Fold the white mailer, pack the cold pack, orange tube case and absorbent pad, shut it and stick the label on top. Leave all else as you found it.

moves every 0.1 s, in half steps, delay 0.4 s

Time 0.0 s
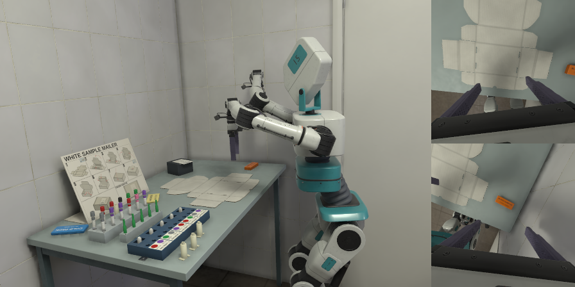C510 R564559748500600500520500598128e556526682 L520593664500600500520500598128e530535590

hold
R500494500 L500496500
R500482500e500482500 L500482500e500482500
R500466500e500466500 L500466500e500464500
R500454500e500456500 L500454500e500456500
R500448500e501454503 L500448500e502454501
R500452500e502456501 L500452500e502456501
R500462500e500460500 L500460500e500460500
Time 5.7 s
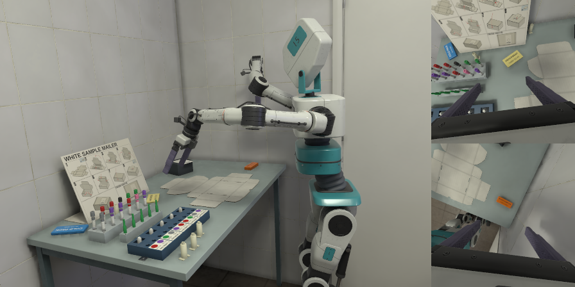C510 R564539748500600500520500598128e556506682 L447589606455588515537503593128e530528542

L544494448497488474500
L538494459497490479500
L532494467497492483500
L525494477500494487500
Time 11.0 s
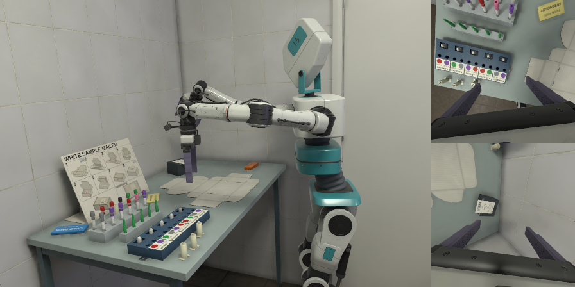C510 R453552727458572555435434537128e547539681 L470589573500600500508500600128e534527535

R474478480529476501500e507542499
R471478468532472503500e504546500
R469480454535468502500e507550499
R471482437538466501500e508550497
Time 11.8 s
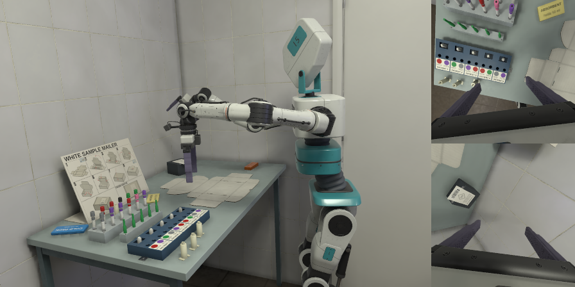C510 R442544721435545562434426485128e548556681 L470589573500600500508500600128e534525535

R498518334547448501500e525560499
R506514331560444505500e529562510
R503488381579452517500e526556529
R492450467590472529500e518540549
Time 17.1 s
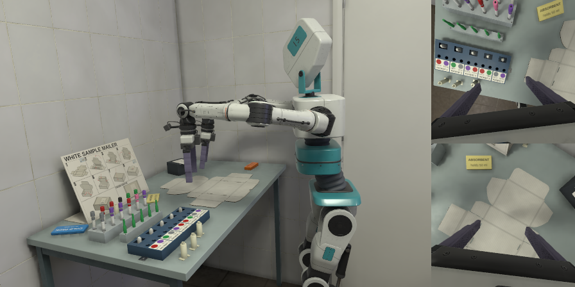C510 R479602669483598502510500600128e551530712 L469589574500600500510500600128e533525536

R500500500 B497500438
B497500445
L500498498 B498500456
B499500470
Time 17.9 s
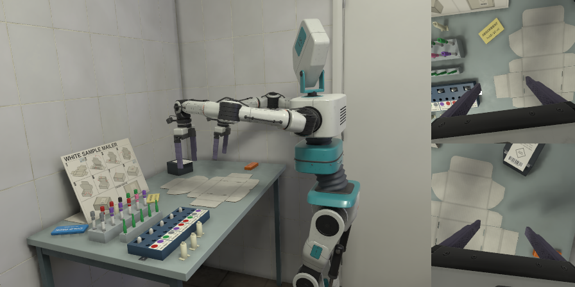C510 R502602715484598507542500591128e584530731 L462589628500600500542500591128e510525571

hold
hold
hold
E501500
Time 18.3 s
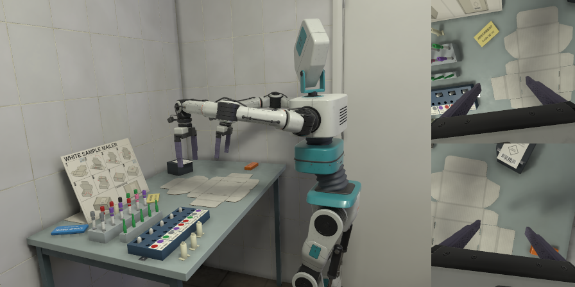C510 R504602716484598507543500590128e587530732 L462589630500600500544500590128e509525572

E513500
E538501
E570501
E602501
E627502
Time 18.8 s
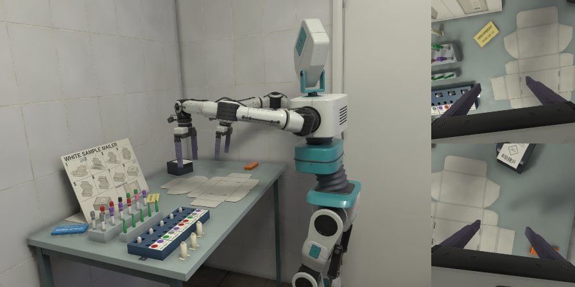C510 R504602717484598508544500590128e587530732 L462589631500600500544500590128e509525572

E642502
E647502
E640502
E622502
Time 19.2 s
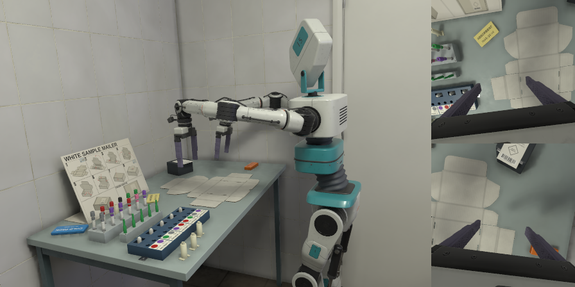C510 R504602717484598508544500590128e587530732 L462589631500600500544500590128e509525572

E594501
E560501
hold
hold
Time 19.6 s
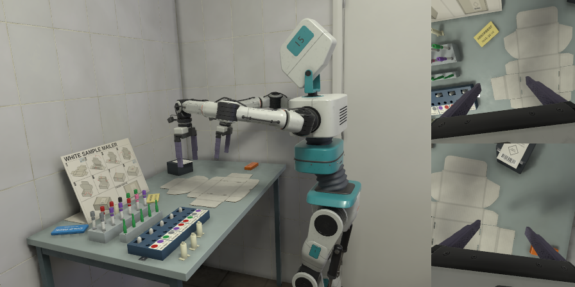C510 R504602717484598508544500590128e587530732 L462589631500600500544500590128e509525572

hold
hold
hold
hold
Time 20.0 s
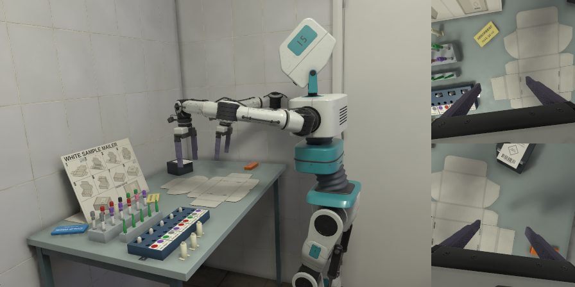C510 R504602717484598508544500590128e587530732 L462589631500600500544500590128e509525572

R500520500500500500460 L500532498500500500460
R500540500500500500460 L500564498500500500460
R500548500500500500460 L497576497500500500460
R500546500 L497574497
R502544500 L499572496500500500460
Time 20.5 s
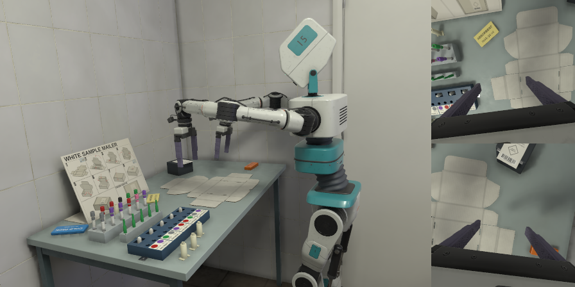C510 R504602717484598508544500590128e587530732 L462589631500600500544500590128e509525572

R500544500500500500460 L497572497500500500460e498524500
R500542498500500500460 L498568499500500502460e498522500
R500538500500500500460 L500562498500500502460e498522500
R500530500500500500460 L500548498500498500468
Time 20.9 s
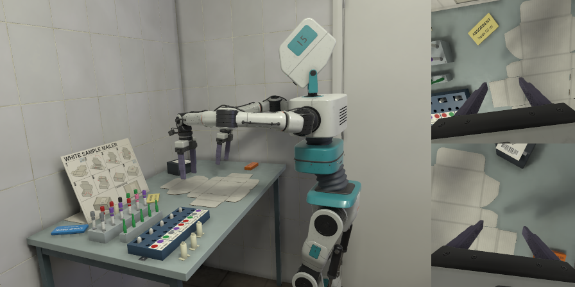C510 R504612717484598507544500590112e586535732 L462604630500600500544500590090e508532571

R500520500500500500468 L498532499
R500512500 L500520498
R500506498 L500510500
hold
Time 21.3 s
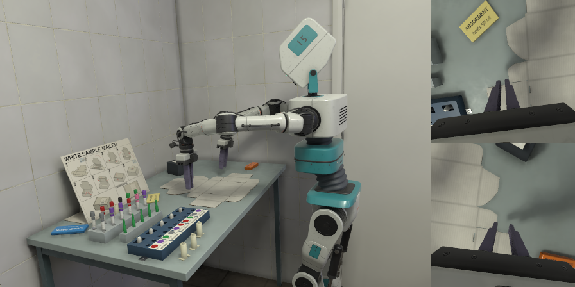C510 R504622717484598507544500590022e586540732 L461621629500600500544500590002e507538572

R500500500 L500500500
hold
hold
R497522497 L501522504
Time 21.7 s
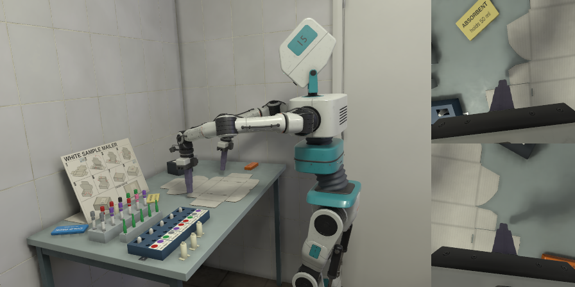C510 R504624716484598507544500590000e585542731 L461625629500600500544500590000e507540573

R494542493 L502542508
R496544493e488520486 L502544508
R497530495e493510489 L504532507e500510506
R496516491 L506518509
R495508489 L505508511
R495506487 L504508509
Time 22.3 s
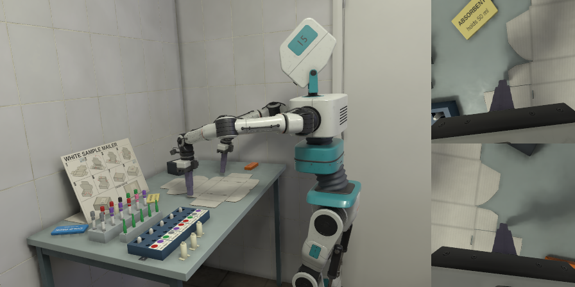C510 R503629716484599507544500590000e584545730 L461629630500600500543500590000e507542574

R492504484
R492496484
R495486489
R495476489
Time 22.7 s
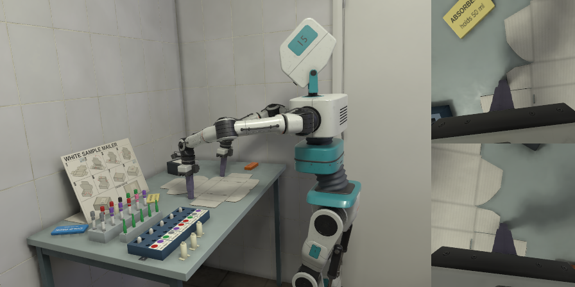C510 R503633714484598508544500590000e583546728 L462633631500600499543501590000e507544576

R493472487
R491466482
R488464476
R486468470
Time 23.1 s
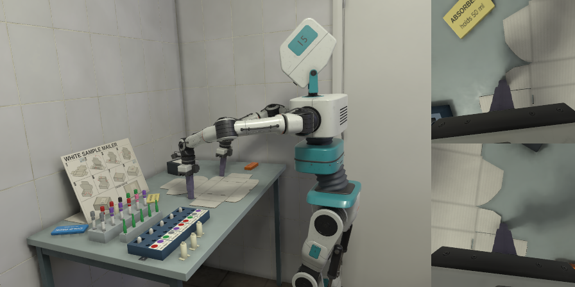C510 R502632713485598508544499590000e582546726 L462633631499600499543501590000e507544576

R483472465
R479480458493498504500
R478490454487498507500
R476500454480496509500e503508503
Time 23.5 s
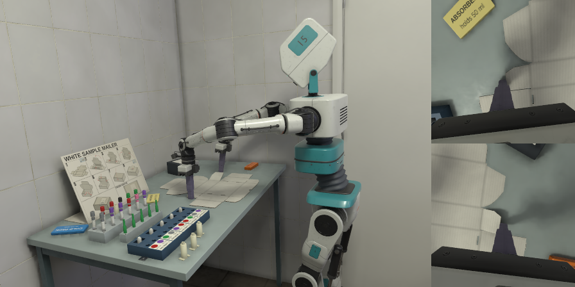C510 R501624711485598509544499590000e582542726 L462633631499600499543501590000e507544576

R474502455472494513500e505512513
R474514453469494516500
R476522452469494516500
R477530458470494514500
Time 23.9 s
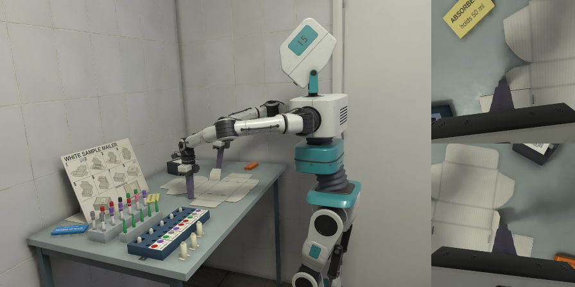C510 R497620703482598504543504590000e580541723 L462633631499600499543501590000e507544576

R479536464472494513500
R483536475478496512500
R490530484485498508500
R494524491493498504500 L508506515
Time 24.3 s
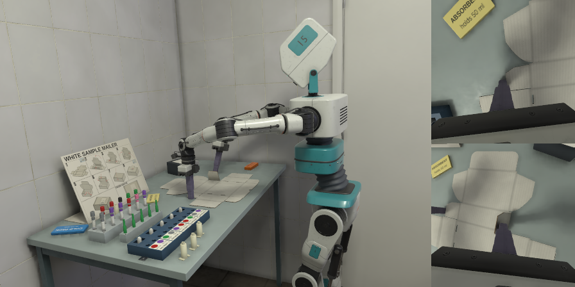C510 R493621694474595485538525589000e582547726 L462633631499600499543501590000e507544576

R497520497 L511504520
R500514500 L511496520
L509488520
L507476519
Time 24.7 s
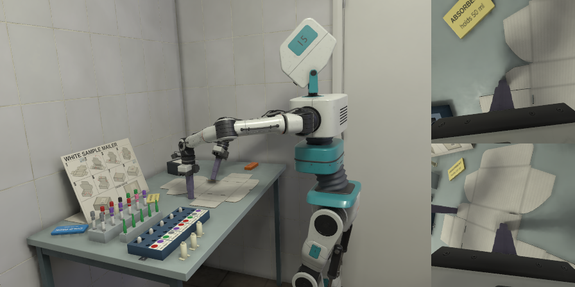C510 R489629686466587466532545583000e584557727 L462633631499600499543501590000e507544576

L509470518
L510466522
L513464528
L517468535
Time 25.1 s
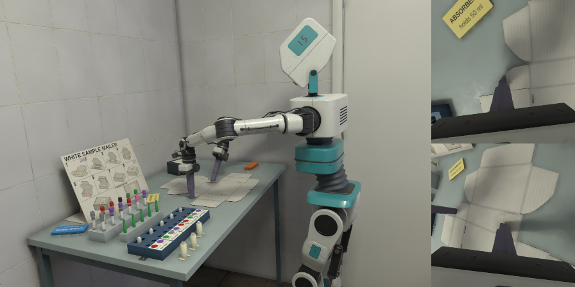C510 R489630687466587465531546583000e584558727 L463632632499600498543502590000e507543577

L518472539505502497500
L521482544509502496500
L525494549515502492500e501496504
L524502547520500489500
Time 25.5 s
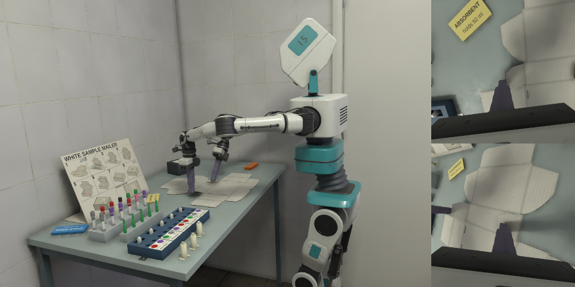C510 R489630687465587465531546583000e584558727 L464625634499600498543502590000e507540576

L520502547528500487500
L522514548531500486500
L522524548533500483500
R500512494 L521532544531500484500
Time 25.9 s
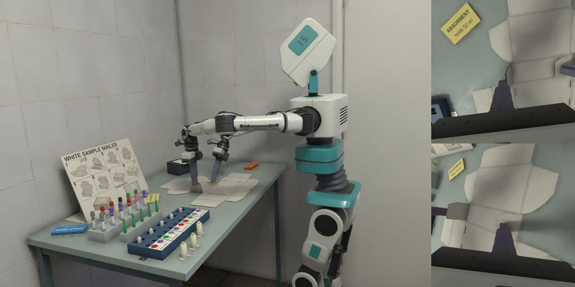C510 R489630687465587465531546583000e584558727 L468620643502600503544496590000e507538579

L518536537530500486500
L511534528522500488500
L506530517515500492500
L504524509
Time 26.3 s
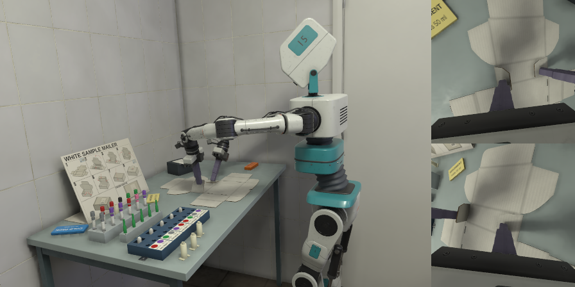C510 R489630687465587465531546583000e584558727 L472622652511597523542475587000e507544576

R501508496 L500520502
R502486500501500498500 L500516502
R506460507503502497500 L500512500
R515432527509502496500e504442526 L497490495
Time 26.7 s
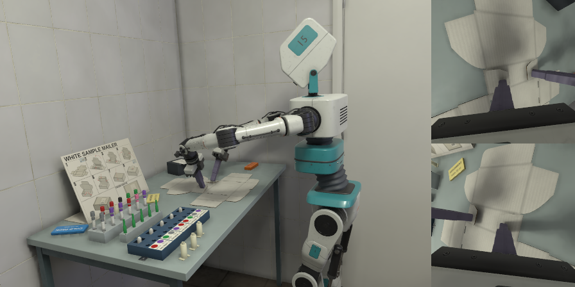C510 R489630687465587465531546583000e584558727 L476629660520589542539454580000e508552574

R527420543516502490500 L493462487494500501500e498470492
R553432538516502483500 L486430470489500507500e496450484
R579454528515502480500 L486416452484500508500e500442475
R597480515513502476500 L502430434480500509500
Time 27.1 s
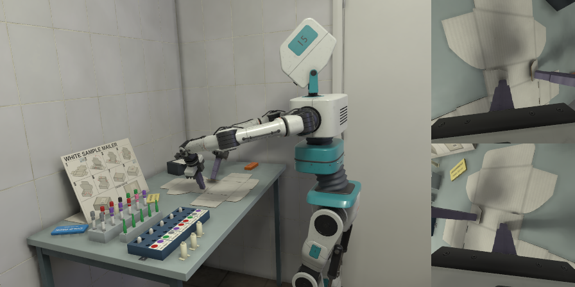C510 R489628687466587465531545584000e584555728 L476630660520588543539453579000e508553574

R606500504508500475500 L526454421478500510500
R611510499506500476500 L546482414482500509500
R611510499508500473500 L560502413484500508500
R611510499508500473500e524482521 L565510414483500506500
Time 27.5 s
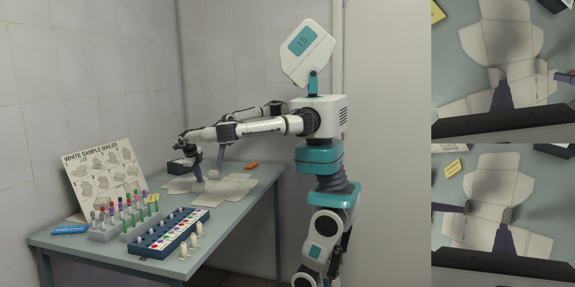C510 R500612695475594477537531588000e588541735 L474617654517592536540460583000e507544571

R609512497508500473500e523484519 L565508414483502506500
R597526498508500475500e516496513 L567510413483502506500
R578538499509500479500e505506505 L564512418485500506500
R543542499507500486500e493514496 L556524426485500506500
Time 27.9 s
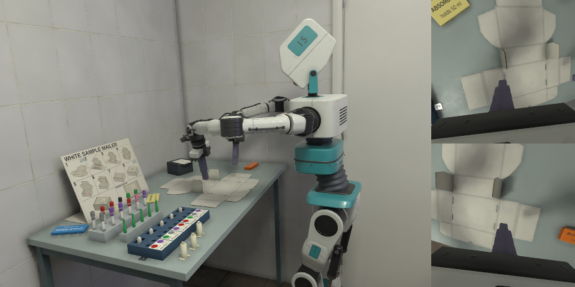C510 R524612696492598484542518589000e595537742 L483612635510597522542476587000e512538555

R514540499506498492500e485516489 L546536439483500506500
R502530500e490512492 L526542465486500503500
R498516500501500498500 L508540490492500502500
R498506500 L502530500
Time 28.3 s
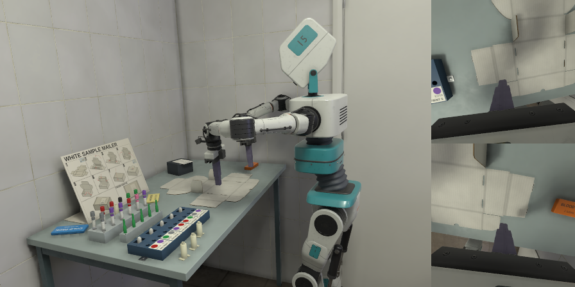C510 R545617696509599491544504590000e599535745 L498614617504599511544489589000e521538539

L500516500498500500500
L500506500498500500500
hold
hold
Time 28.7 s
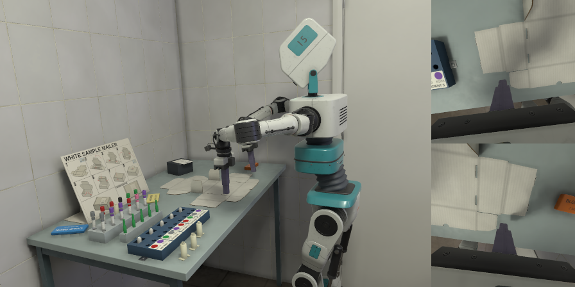C510 R547624696512599494544500590000e596538744 L504622608500600501544499590000e523540536

hold
R498522499 L503522503
R495544497 L504544509
R495544495 L504544509
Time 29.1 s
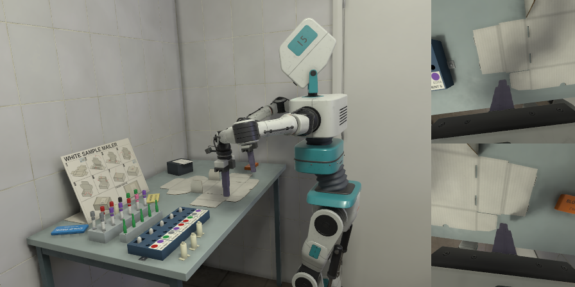C510 R547624696513599494544500590000e596538743 L504624608500600500544500590000e522541537

R494532493 L504532509
R495520489 L504518509
R495510489 L505510511
L508506515
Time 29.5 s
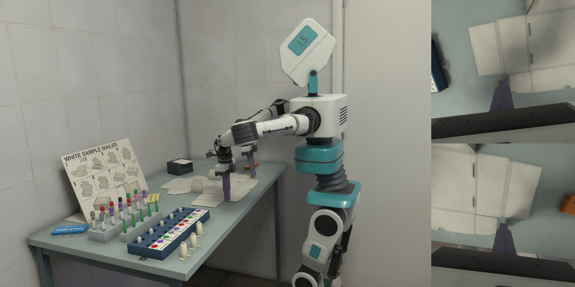C510 R546630695513599494544500590000e595541743 L505630610500600500544500590000e521542539

R496508491498498500500 L511504520
L508496516
L505488511
L505476511e498488500
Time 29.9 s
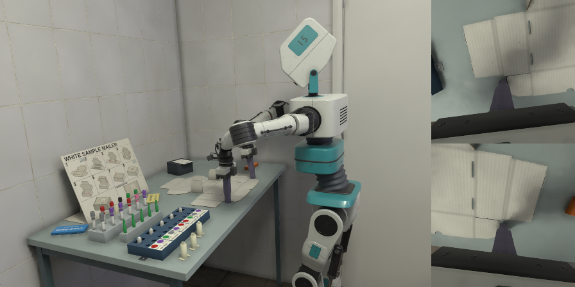C510 R546633694513599495544499590000e594543741 L505633611499600499544501590000e519543541

L506470515
L509466518
L510464524
L514466530
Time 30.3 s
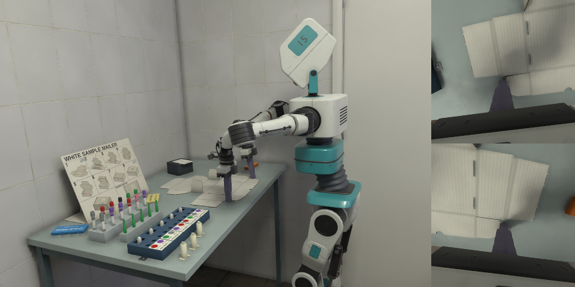C510 R546633694513599496544498590000e593543741 L506632612499600499543502590000e518543542

L517472535
L519480543509500496500
L522490548515500492500
L522500546520500489500
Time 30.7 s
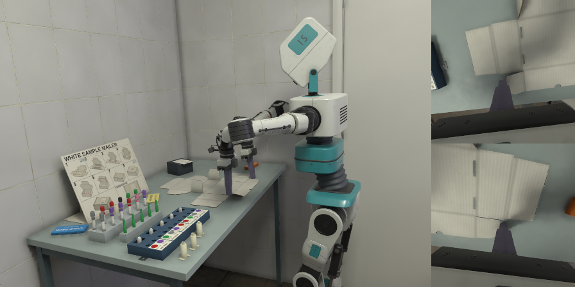C510 R546633694513599496543498590000e593543741 L507624615499600498543502590000e518540543

L522504546528502487500
L522512548531500484500
L524522547533500483500
L521530544533500483500
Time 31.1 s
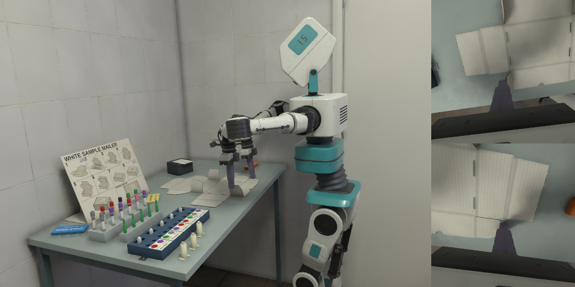C510 R546633694513599495543498590000e593543741 L511620622502600503543496590000e516539546

L518534537530500486500
L511534526522500490500e504510493
R496508491 L506530517515500492500e500506500
R492506485 L502524510e499510502
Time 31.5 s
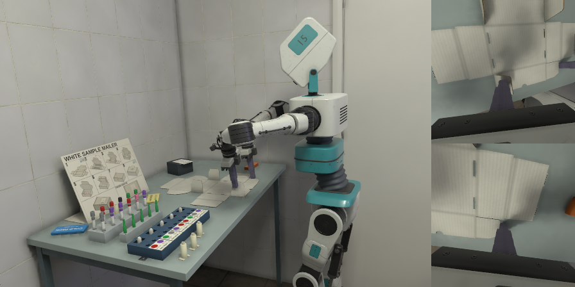C510 R546633694513599496543498590000e593543741 L517623634514595528541468586000e518543543

R491504480 L500520502
R491496480 L500516500
R491488480
R491476480
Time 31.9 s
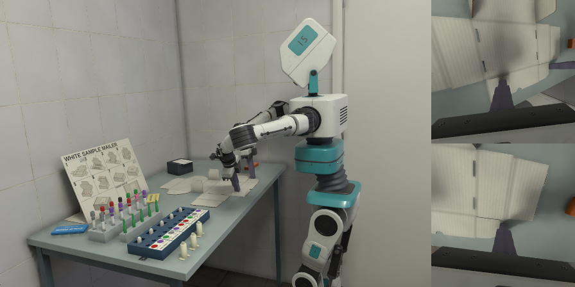C510 R546633694513599496544498590000e593543741 L519630639520588542538453580000e519546541

R491468480
R488466476e500478498
R486466470
R483466465
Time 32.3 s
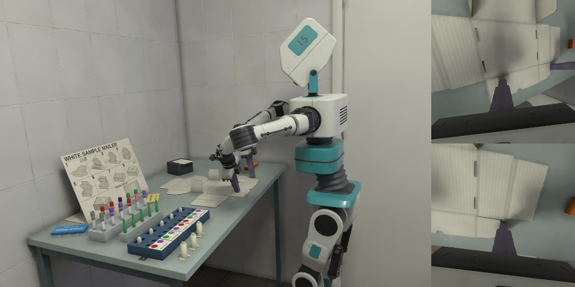C510 R545631693514599497543497590000e592543740 L519630639520588542538453580000e520546541

R480472460495500503500
R479482456489500507500
R476492453485500508500
R476502452480502509500
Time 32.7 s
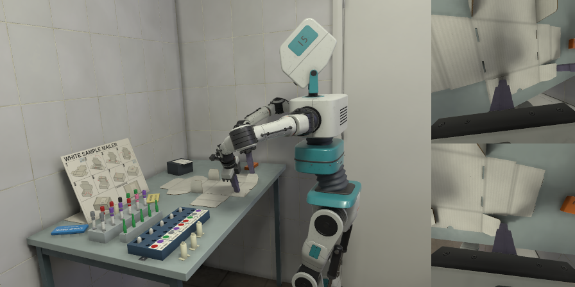C510 R544624690514599496544497590000e591538739 L519631639520589542538454580000e519547541

R476502452472504513500
R476512454469506516500
R476522452467506517500e519540520
R477530456469504516500e518544516
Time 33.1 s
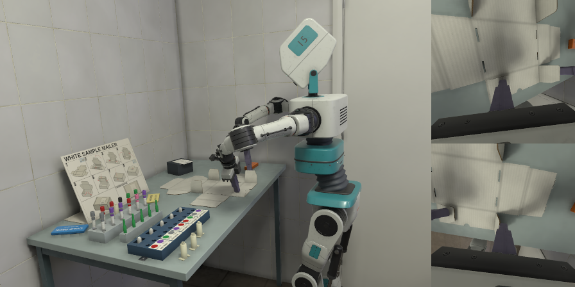C510 R540620683511599491544504590000e589538736 L519631639520588542538453580000e519547541

R481534464472504513500
R485534473478504510500
R490532484485502508500
R494526491493500504500
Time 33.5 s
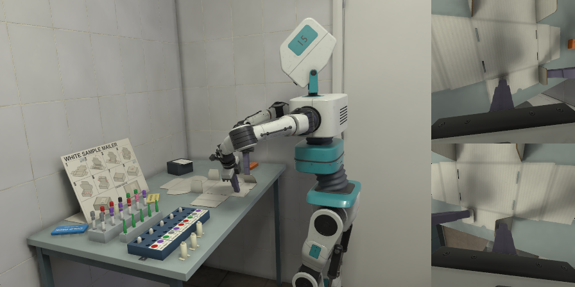C510 R535623671498594466545531584000e593545740 L519630639520588542538453580000e519546541

R497520497 L502510501
L501488498
R500508500 L497462488498500500500
R503488505 L485432473
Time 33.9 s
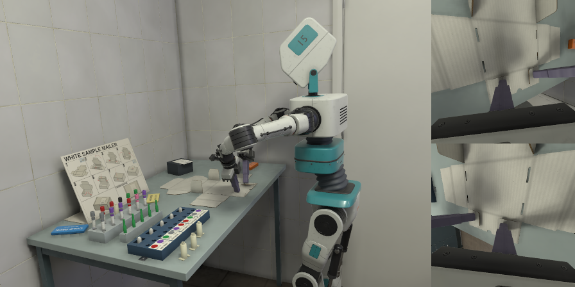C510 R532630665491588453544546577000e596555742 L519631639520588542538453580000e519546541

R507460513504500499500 L474418463502504501500
R513428528509498496500 L465430474506520507500
R519416536513492495500e505432513 L455450493508538516500
R518434514515476502500 L450478513512548522500
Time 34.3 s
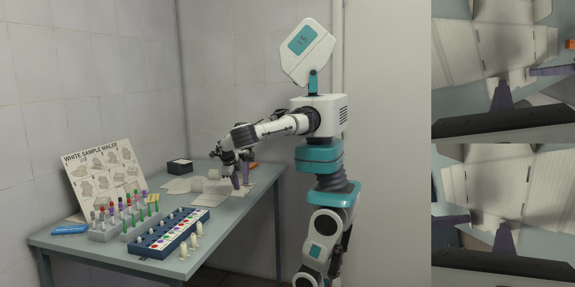C510 R532630665491587452544547577000e597556742 L518625637520589541538454580000e520545539

R512460481517456510500 L449496525512552524500e473496534
R503484456514446515500 L451506527513554526500e470496538
R498504443511442518500 L452508529513554526500e473500540
R497512439511442518500 L452506531513552526500
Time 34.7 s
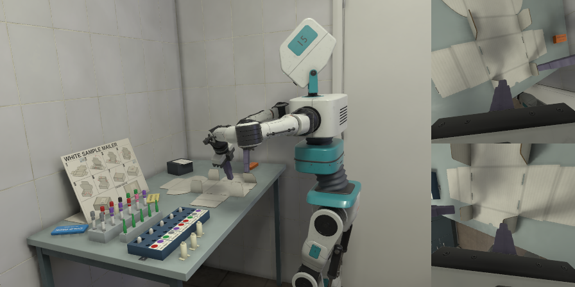C510 R535617671493590458543541581000e598546745 L511612633520588542553454571000e524542534

R495510439511442518500 L450504531513552528500
R496510437511442518500 L452506529513554528500
R495512437509442520500 L453508528513554528500
R495512439509442520500 L460520529513554528500
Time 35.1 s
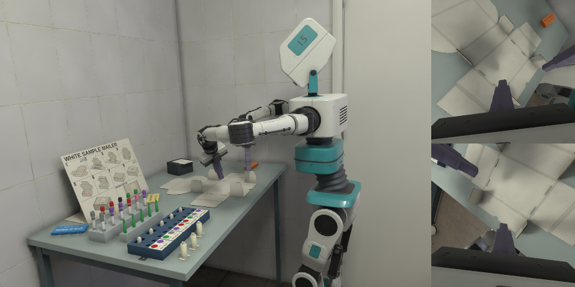C510 R536612661498594467498533594000e591542738 L499612639521588542586463534000e518542543

R495512439509442518500e467496444 L470540528513552526500
R495510437511442518500 L486568528513550526500
R493512440509444520500 L500586525510544524500e493532529
R494522444509448518500 L505568513506526515500e496522517
